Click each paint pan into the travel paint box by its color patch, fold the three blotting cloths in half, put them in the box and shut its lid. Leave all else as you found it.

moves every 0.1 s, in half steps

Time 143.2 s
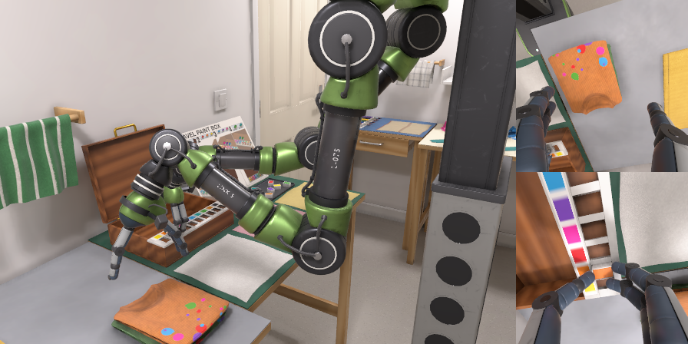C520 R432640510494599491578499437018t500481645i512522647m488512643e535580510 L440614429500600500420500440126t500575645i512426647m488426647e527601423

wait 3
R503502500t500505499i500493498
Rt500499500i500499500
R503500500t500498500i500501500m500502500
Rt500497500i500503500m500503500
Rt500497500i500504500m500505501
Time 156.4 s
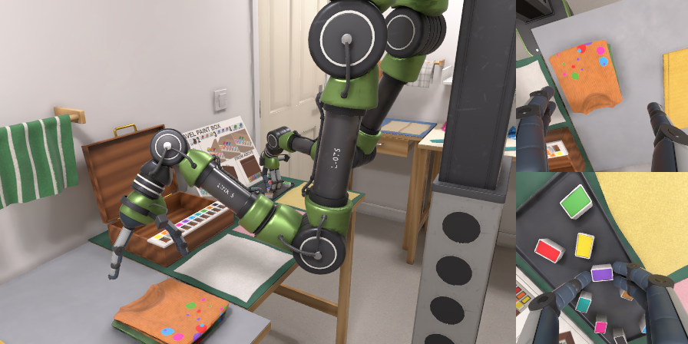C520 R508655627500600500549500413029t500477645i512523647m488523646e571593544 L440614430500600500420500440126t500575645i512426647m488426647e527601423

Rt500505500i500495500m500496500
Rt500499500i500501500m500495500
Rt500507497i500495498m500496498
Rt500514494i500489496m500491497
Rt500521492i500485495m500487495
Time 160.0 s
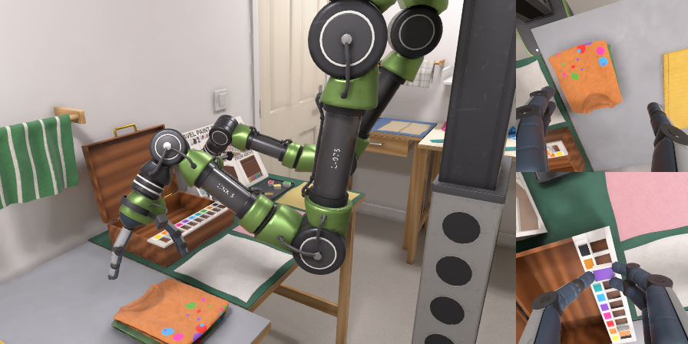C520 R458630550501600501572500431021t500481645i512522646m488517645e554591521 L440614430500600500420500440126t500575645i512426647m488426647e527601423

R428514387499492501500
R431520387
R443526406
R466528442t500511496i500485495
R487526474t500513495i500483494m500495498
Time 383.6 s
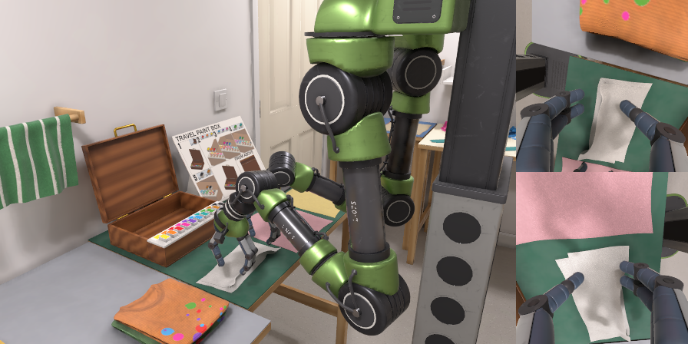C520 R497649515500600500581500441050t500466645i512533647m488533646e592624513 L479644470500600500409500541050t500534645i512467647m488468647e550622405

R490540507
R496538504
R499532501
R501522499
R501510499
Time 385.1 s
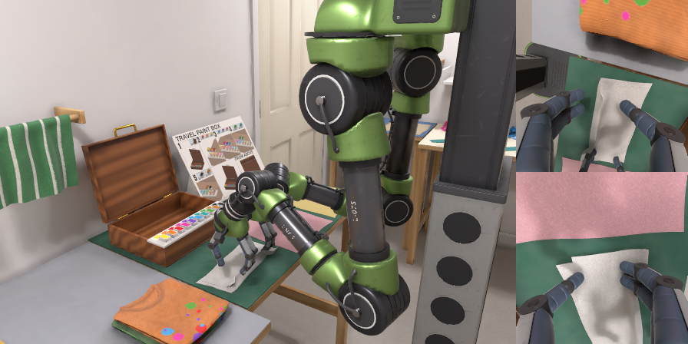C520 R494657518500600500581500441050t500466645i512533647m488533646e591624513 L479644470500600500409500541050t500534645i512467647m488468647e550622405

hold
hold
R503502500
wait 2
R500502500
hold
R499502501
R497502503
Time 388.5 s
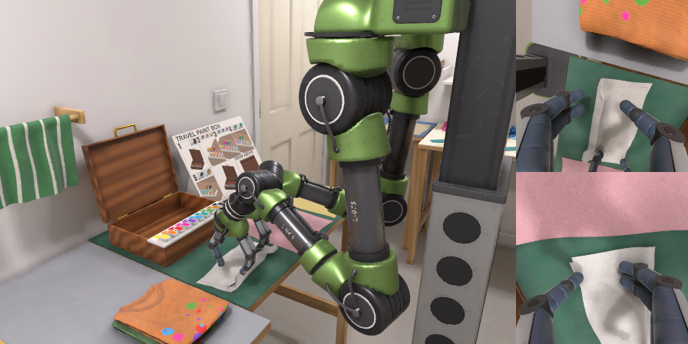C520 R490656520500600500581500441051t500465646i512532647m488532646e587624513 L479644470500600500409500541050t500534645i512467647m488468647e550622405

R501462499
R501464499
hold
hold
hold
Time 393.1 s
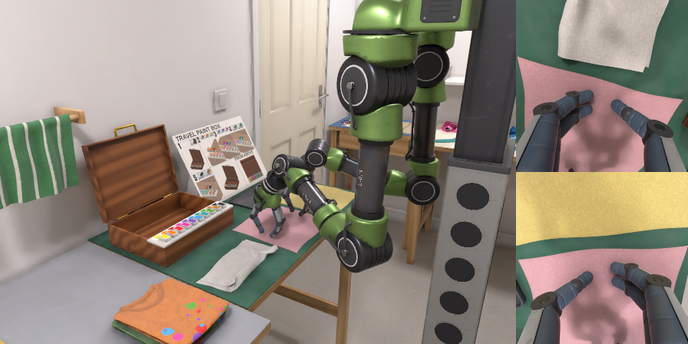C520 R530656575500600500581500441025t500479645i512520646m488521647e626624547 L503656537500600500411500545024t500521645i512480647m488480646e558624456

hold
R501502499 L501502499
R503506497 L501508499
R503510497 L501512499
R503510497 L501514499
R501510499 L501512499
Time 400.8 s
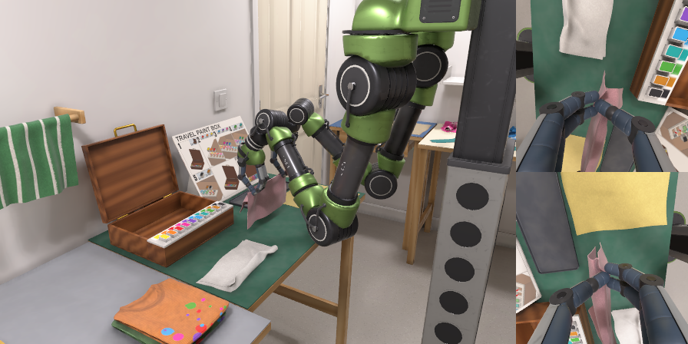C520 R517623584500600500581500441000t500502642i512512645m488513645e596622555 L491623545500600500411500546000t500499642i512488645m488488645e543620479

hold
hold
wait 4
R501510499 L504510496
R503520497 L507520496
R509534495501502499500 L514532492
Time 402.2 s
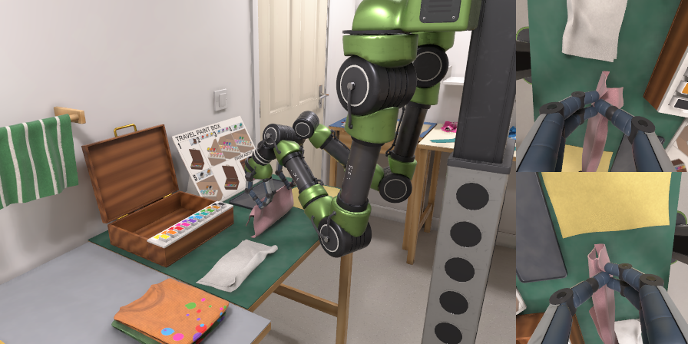C520 R522635580500600500581500441000t500502642i512512645m488513645e607624551 L497635541500600500411500546000t500499642i512488645m488488645e549623470

R545548472 L544546471
R546546471 L545544469
R548544469 L547544468
R548544469 L547544468
R546544471 L547544468
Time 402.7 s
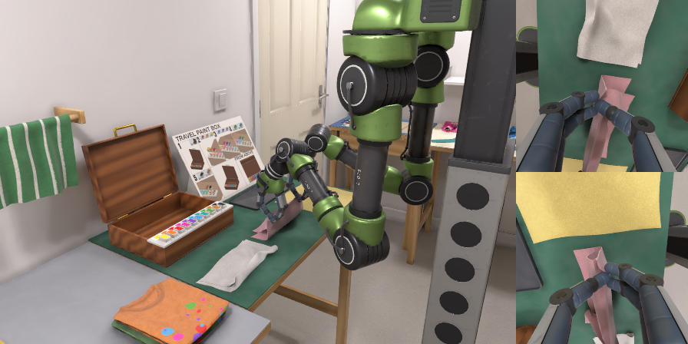C520 R532645574500600500581500441000t500502642i512512645m488513645e621624548 L506644535500600500411500546000t500499642i512488645m488488645e556624458

R545542472 L545542469
R543540473 L542540472
R542536475 L541538473
R539534475 L539534475
R536530477 L535530476
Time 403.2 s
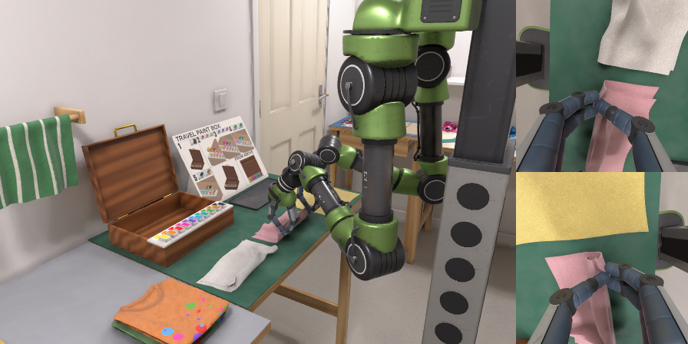C520 R540652569500600500581500441000t500502642i512512645m488513645e634623546 L515652530500600500411500546000t500499642i512488645m488488645e561624447

R533526480 L532526479
R528522483 L528522480
R525518485 L523518484
R519512488 L518512487
L512508492
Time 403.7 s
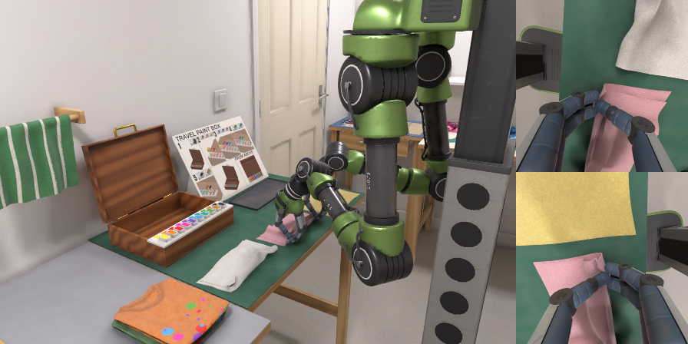C520 R545657565500600500581500441000t500502642i512512645m488513645e642621546 L520656526500600500411500546000t500499642i512488645m488488645e563623440

R507502496
hold
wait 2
Rt500516489i500482492m500485494 Lt500484489i500516493m500516493
Rt500502497i500492497m500494498 Lt500498497i500507497m500507497
Rt500484502i500504500m500504501 Lt500516503i500496501m500496501
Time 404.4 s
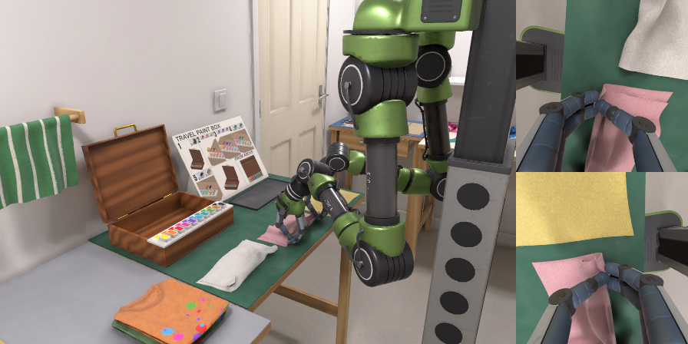C520 R545657565500600500581500441000t500500642i512511645m488512645e643621546 L520657526500600500411500546000t500500642i512488645m488488645e563623439

Rt500479503i500509501m500508502 Lt500522504i500492502m500491502
Rt500476504i500511501m500510502 Lt500523504i500490502m500489502
Rt500487502i500507501m500506501 Lt500513502i500493501m500493501
Rt500495501 Lt500504500i500497500m500498500
hold
Rt500501500 Lt500499500
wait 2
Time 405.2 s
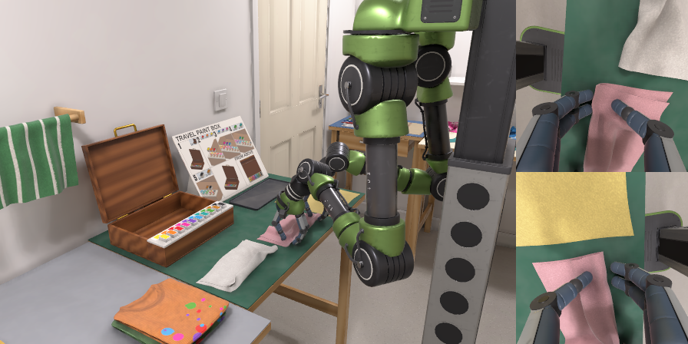C520 R545657565500600500581500441025t500478645i512521646m488521646e643621546 L520657526500600500411500546026t500522646i512479647m488479646e563623439

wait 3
R501498499 L501496499
R501494499 L501492499
R500486500 L500486500
R500478500 L500480500
R497470500 L499472501
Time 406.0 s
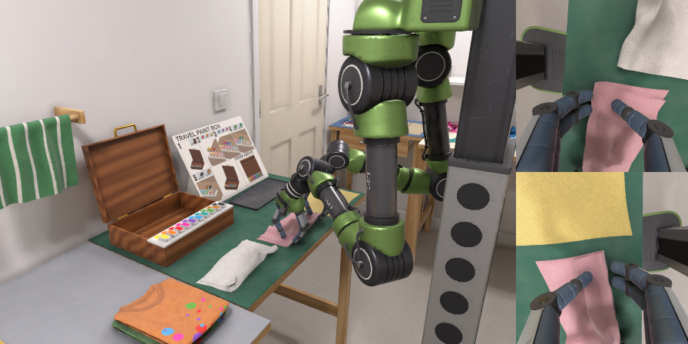C520 R545655565500600500581500441025t500478645i512521646m488521646e642621546 L520654526500600500411500546026t500522646i512479647m488479646e563623440

R496464501 L496464501
R493460504 L493460504
R490458507 L490458507
R490466507 L490464507
R493478504
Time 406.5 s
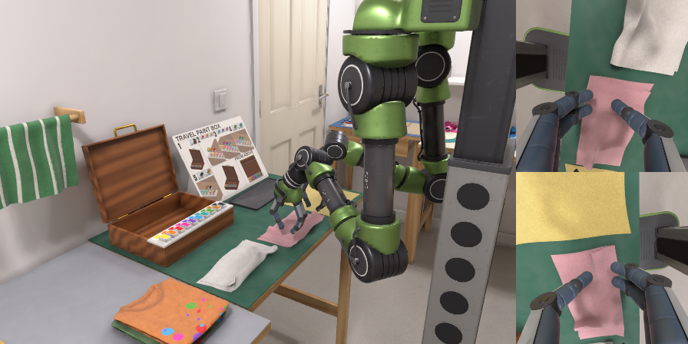C520 R544647566500600500581500441025t500478645i512521646m488521646e638622546 L518647527500600500411500546025t500522646i512479647m488479646e562623444

hold
hold
hold
B500499500
B500493500
B500482500
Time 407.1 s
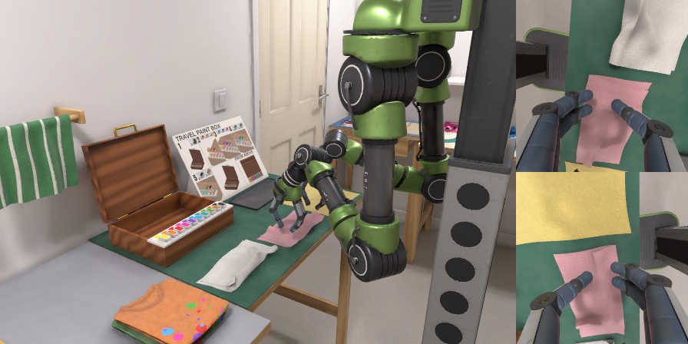C520 R544646567501600500581500441025t500478645i512521646m488521646e637622547 L518646528500600500411500546025t500522646i512479647m488479646e562624445

L503498503 B500470500
B500458500
R507500507 B500448500
B500440500
B500436500
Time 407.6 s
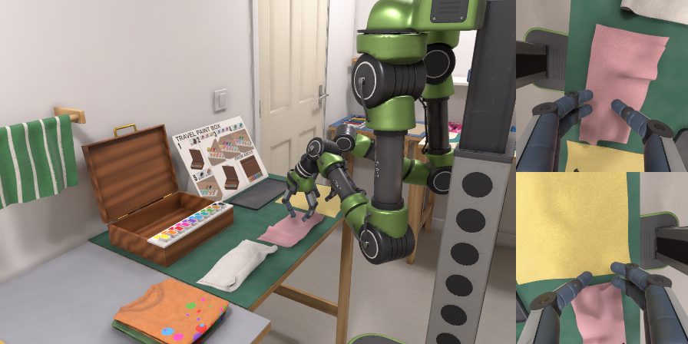C520 R554646583500600500581500441025t500478645i512521646m488521646e650622566 L529646544500600500411500546025t500522646i512479647m488479646e574624465

B500434499
B500435499
B500439500
B500446500
B500455500
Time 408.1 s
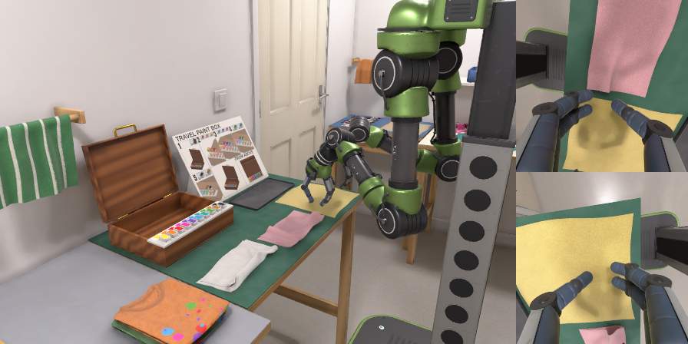C520 R573646612500600500581500441025t500478645i512521646m488521646e668622593 L548646573500600500411500546025t500522646i512479647m488479646e592624492

B500466500
B500478500
hold
hold
hold
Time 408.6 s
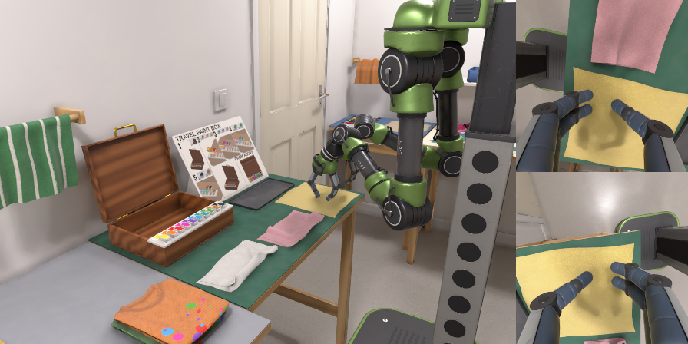C520 R580646623500600500580500441025t500478645i512521646m488521646e673622602 L555646584500600500411500546025t500522646i512479647m488479646e598624500

R493498504 L491498503 B500499500
R487498515 L485498514
R477500522 L475498523
R471500524 L466502526
R464504523 L459506524
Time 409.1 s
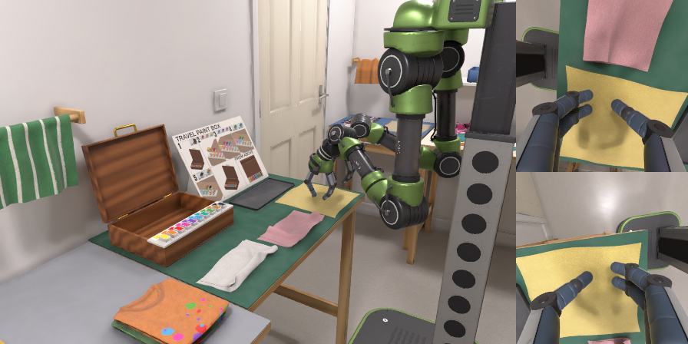C520 R577646625500600500580500441025t500478645i512521646m488521646e669623602 L551646586500600500411500546025t500522646i512479647m488479646e597624505

R461508523 L457510524
R462518524 L458516525500502500500
R467526523 L462524524
R477534519 L471532519
R484536512501498501500 L480538513
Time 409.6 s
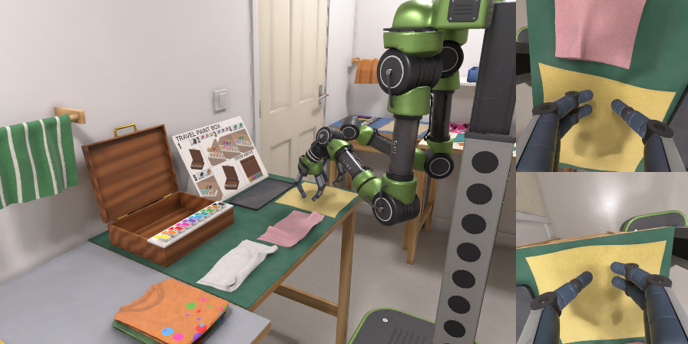C520 R570650630501600500580500441025t500478645i512521646m488521646e662624603 L543649591501600500412501547025t500522646i512479647m488479646e594624511

R491536505 L490538507
R496532501 L494534503
R500522500
L500512500
hold
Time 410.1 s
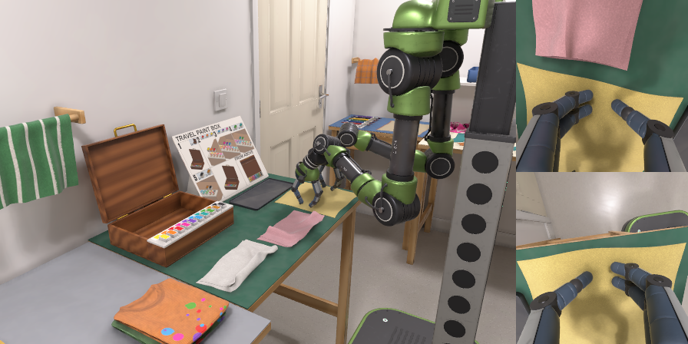C520 R568656631500600501581500441025t500478645i512521646m488521646e663624602 L541656592500600500412501547025t500522646i512479647m488479646e595624511

hold
hold
hold
hold
R500498497 L501498499
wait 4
R501502501 L501502499
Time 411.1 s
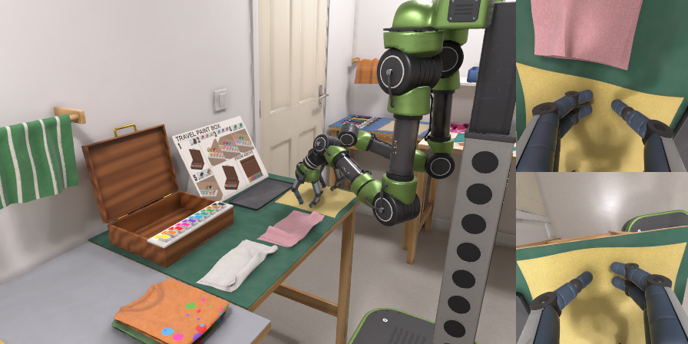C520 R568656631500600501581500441025t500478645i512521646m488521646e663624602 L541656592500600500412500547025t500522646i512479647m488479646e595624511

R501506504 L501506499
R503510506 L501510501
R501510504 L501510501
R501508504 L501510501
R500508503 L501508499
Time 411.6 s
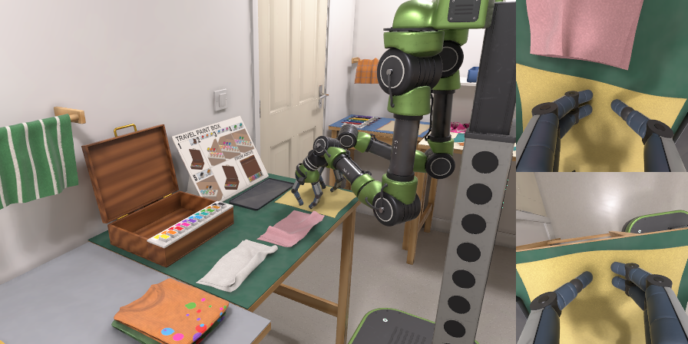C520 R568658632500600500581500441026t500478645i512521646m488521646e663624602 L541658593500600500412500547025t500521645i512479647m488479646e595624511

R501508501 Li500501500
hold
Rt500502499i500499500m500499500
R501506501500500500500t500505498i500497499m500496499
Rt500507498i500495499m500495499
Rt500507498i500495499m500495499
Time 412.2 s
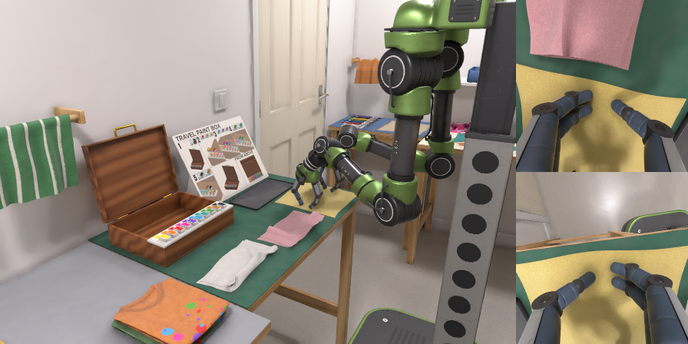C520 R568658632500600500581500441019t500483644i512520645m488520646e663624602 L541658593500600500412500547025t500522645i512479646m488480646e595624511

Rm500495499
Rt500494502i500501501m500501501 Li500501500
Ri500502502
Rm500503502 Li500502501m500500501
Rt500503501i500497501m500497501 Lt500495500i500505500m500504500
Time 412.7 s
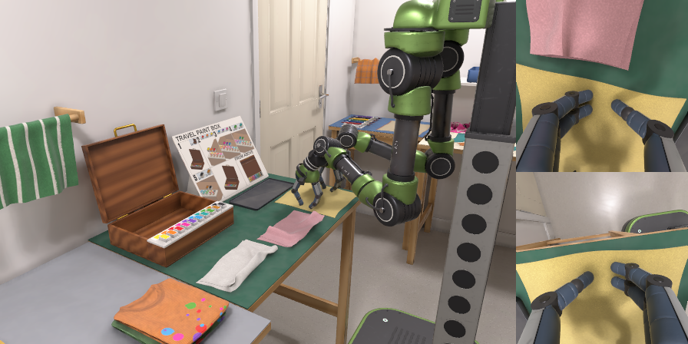C520 R568658632500600500581500441023t500480645i512521646m488520646e663624602 L541658593500600500412500547025t500522645i512479646m488480646e595624511

Rt500504501 Lm500505500
Ri500496500m500495500 L501506499i500505500m500505500
Rt500505500i500495500m500495500 Lt500502500i500501500m500505500
R499506501t500506500i500495500m500494500 Li500499500m500505500
Rt500506500m500499500 Lm500506500
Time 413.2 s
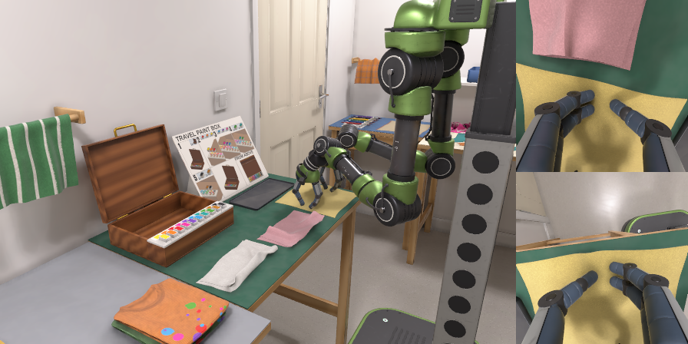C520 R568658632500600500581500441016t500486646i512519647m488518647e663624602 L541658592500600500412501547021t500520646i512481647m488483647e595624511

Rt500506500i500500499 Lt500488496i500508498m500509497
Rt500506499i500500499 L499506501501500501500t500477490i500517494m500517493
Rt500507499 Lt500496500i500504500m500501499
R501504501t500506499 L499502501t500502504i500501502m500495502
Rt500505500m500499500 Lt500506505i500498503
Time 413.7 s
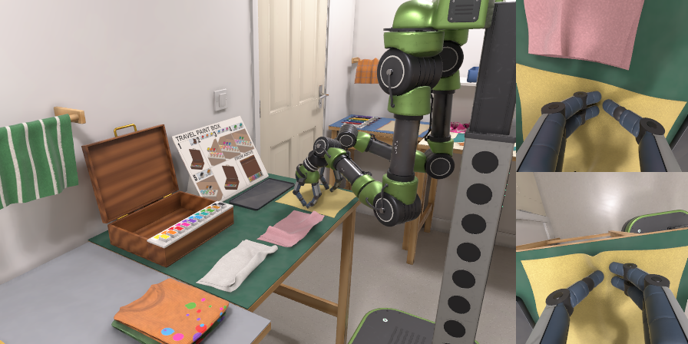C520 R568658632500600500581500441007t500495645i512518646m488520647e663624602 L541658593500600500412500547003t500509644i512491645m488489645e595624510

Rt500505500 Lt500500502i500500502
R501506501t500509495i500492498m500490497 Lt500498501i500502501
Rt500519488i500483494m500481493 L501504499i500502501
Rt500525482i500477491m500474490 L501506499t500497501i500503501
R500504500t500521486i500481492m500478491 Lt500496501i500504501
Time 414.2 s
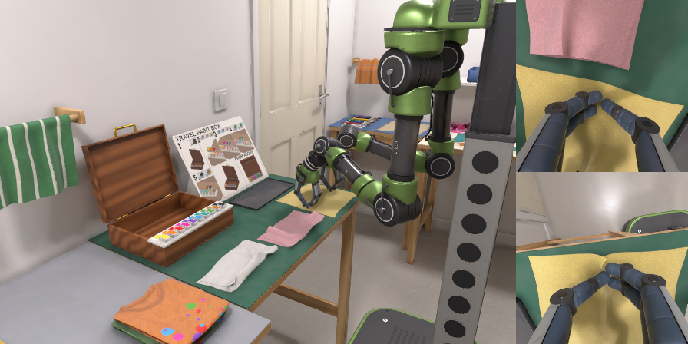C520 R568658632500600500581500441000t500502642i512513645m488514645e663624602 L541658593500600500412500547001t500507645i512492646m488486646e595624510

R500504500t500520486 Lt500496500i500499500
Lt500495499i500501500m500501500
R500506500 Lt500488494i500510496m500510497
L501506499t500479487i500518492m500519493
Lt500475482i500523488m500523489
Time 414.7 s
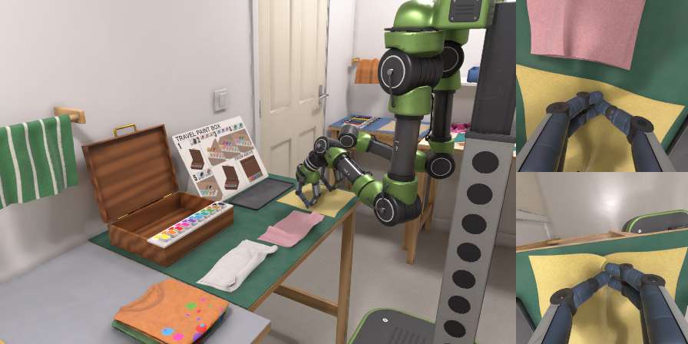C520 R568658632500600500581500441000t500502642i512512645m488514645e663624602 L541658592500600500412500547000t500499643i512493646m488491645e595624510

Lt500479485m500518491
L497504500t500482487m500516492
L499504499t500483488i500519490
L499506499
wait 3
R500498500 L497496500
R500486500 L497486500
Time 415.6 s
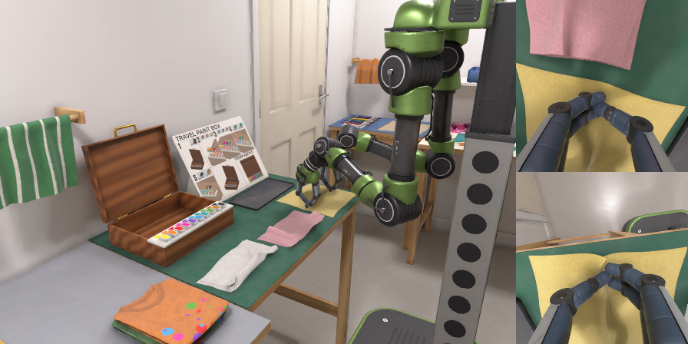C520 R568658632500600500581500441000t500502642i512512645m488514645e663624602 L541658593500600500412500547000t500496640i512497644m488494644e595624510

R500474500 L499474501
R500464500 L500464500
R501456499 L501458501
R500452500 L501452501
R497448500 L500450503
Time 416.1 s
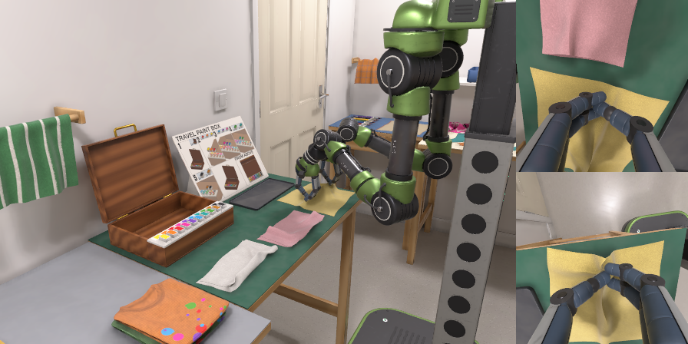C520 R568651632500600500581500441000t500503641i512512645m488513645e661624603 L541652593500600500412500547000t500496640i512497644m488494644e594624512

R496448501 L497448503t500485490i500516492m500513494
R494446503 L496446504t500491494i500511495m500508497
R494444503 L496444504t500497498i500506498m500503499
R491442505 L494442505t500503501i500502500m500498501
R491442505 L491442505t500507503i500498502m500494502
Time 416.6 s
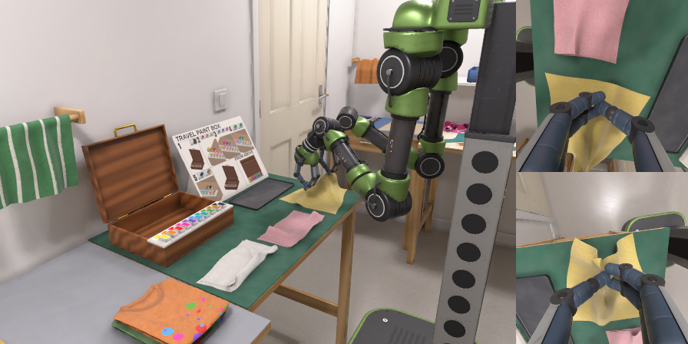C520 R566639633500600500581500441000t500503641i512512645m488513645e655624604 L539640594500600501412500547000t500499642i512496646m488492645e591624517

R487442507 L488444508t500506502i500498501
R484444509 L487446509
R480448511 L485448511499500499500i500498500
R480450513 L481450512t500503501m500500499
R475456515 L480454513m500501500
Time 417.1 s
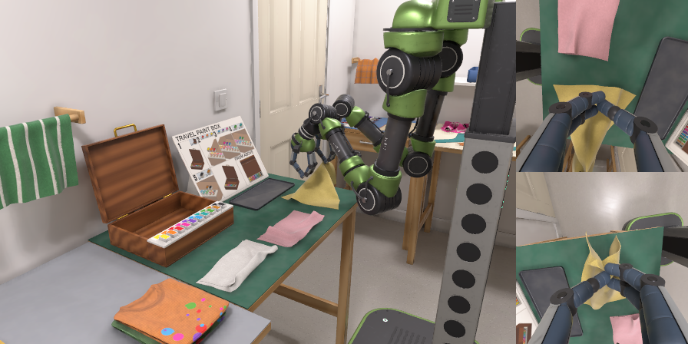C520 R562628635500600500581500441000t500503641i512512645m488513645e645624607 L536629596500600500412500547000t500502642i512496646m488488646e586623526

R474460516 L475460515t500503501i500497501
R472468517 L474466516
R472474517 L474472516
R474482516 L475480515
R475486515 L478484515t500491495i500507496m500508496
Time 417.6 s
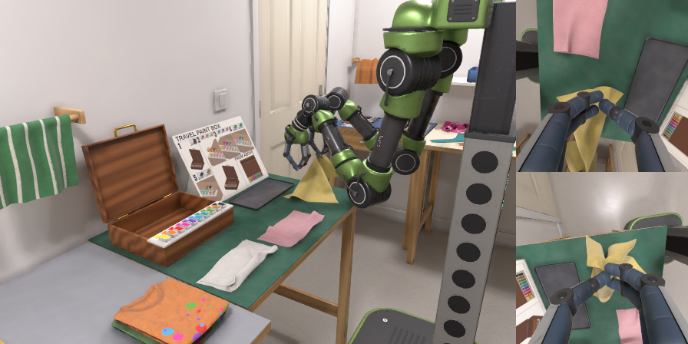C520 R556623639500600500581500441000t500503641i512512645m488513645e635622610 L531623600501600500412501547000t500504643i512493647m488489646e581621534

L484492509t500481488i500516491m500516492
Lt500477485i500520489m500519490
R499498501 Lt500486491i500514493m500511495
Lt500494497i500507497m500505498
Lt500501501i500502500m500500501
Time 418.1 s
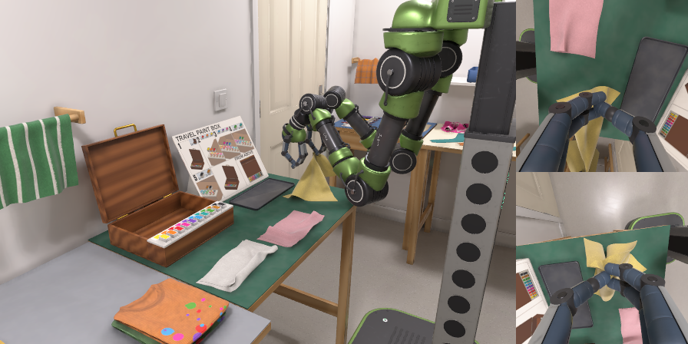C520 R555622640500600500581500441000t500503641i512512645m488513645e632622611 L529622601501600500412501547000t500497639i512497644m488495644e580620536

Lt500506503i500497502m500495502
Lt500507503i500496502m500494502
hold
Lt500505502m500497501
hold
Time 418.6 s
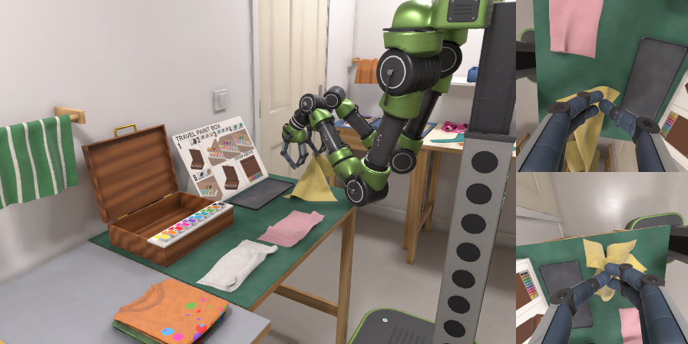C520 R555622640500600500581500441000t500503641i512512645m488513645e632622611 L529622601501600500412501547000t500505643i512493647m488488646e580620536

Lt500491496i500508496m500508497
Lt500503502i500501501m500503501
Li500500501
Lt500505503m500501502
Li500501500m500504500
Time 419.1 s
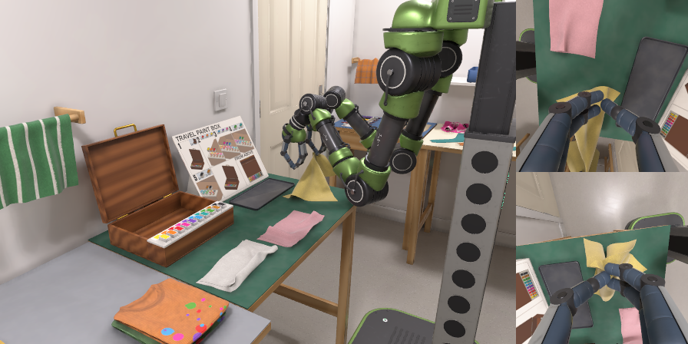C520 R555622640500600500581500441000t500503641i512512645m488513645e632622611 L529622601501600500412501547000t500507645i512494647m488492647e580620535

Lt500493496i500509496m500508496
Lt500482489i500518491m500516492
Lt500475483i500522487m500519488
Lt500483490i500515492m500513493
L503500497t500490494i500510495m500508496
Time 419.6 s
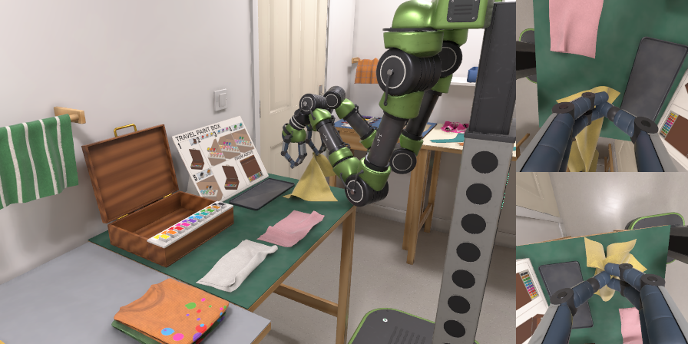C520 R555622640500600500581500441000t500503641i512512645m488513645e632622611 L529622601501600500412501547000t500500641i512500644m488498644e580620535

R507502502 L504502496t500498498i500502498m500501499
R514508506 L509506495t500514503i500487502m500488502
R521512508 L512510495t500525504i500478503m500480503
R525516509 L516514494t500526504i500480502m500479503
R528520512 L519516494t500517502i500482501m500484501
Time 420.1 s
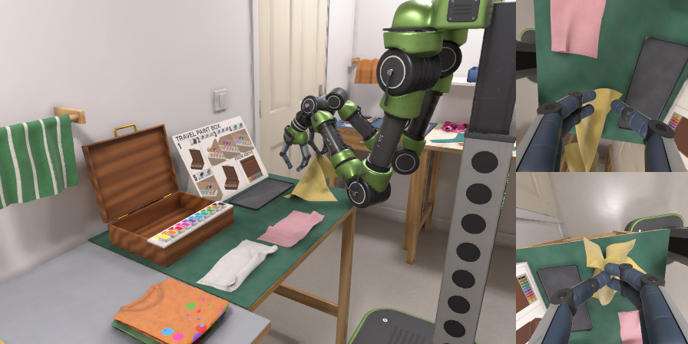C520 R558624642500600500581500441000t500503641i512512645m488513645e635622610 L531624600501600500412500547027t500524645i512481647m488479647e581621534

R529524514 L520518492i500490500m500492500
R532526514 L520520492t500501500i500495500
R532530511 L520522492m500499500
R532532511 L521522494
R532534511 L521524494
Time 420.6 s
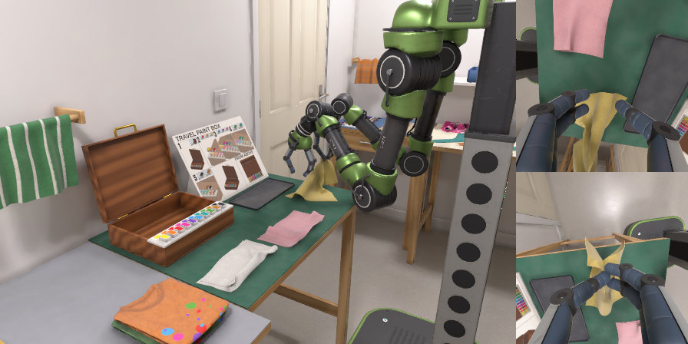C520 R564630645500600500581500441000t500503641i512512645m488513645e643624609 L535629599501600500412500547036t500527645i512474647m488474647e584622530

R531536510 L520524492t500499501i500501500m500501500
R529536508 L520524492
R527536508 L519524494501502501500
R525536507 L517522495
R521534505 L517522495
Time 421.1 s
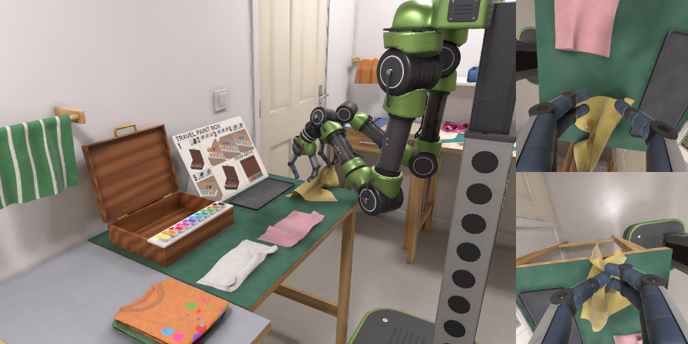C520 R569638647500600500581500441000t500503641i512512645m488513645e652624606 L538634598500600500412500547034t500527646i512475647m488475647e587623525

R520532504 L513520496500500500500
R515528502500500500500 L513518496
R513524502 L510516496
R508516500
L504506499
